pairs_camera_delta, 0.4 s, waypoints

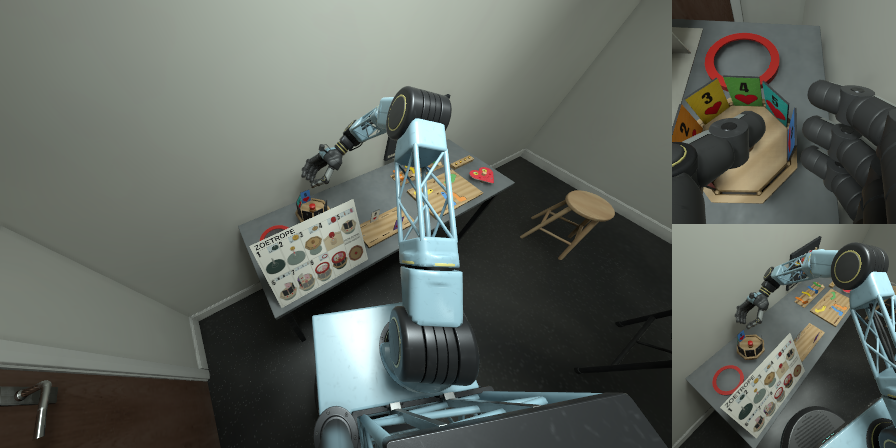R -111 -204 1033, -70 67 24, -50 -70 52, 29, tips 0 -27 176, 30 27 178, 0 25 178, -30 27 178. Camera 917, 0 -59 -81

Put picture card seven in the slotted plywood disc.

position x=+162 y=+43 z=-17 rotation rx=-0.4 ry=-0.3 rz=-0.1 grip=+1 thumb thumb_x=+0 thumb_y=-1 thumb_z=+0 index index_x=+0 index_y=-1 index_z=+0 middle middle_x=+0 middle_y=+0 middle_z=+0 ring ring_x=+0 ring_y=-1 ring_z=+0
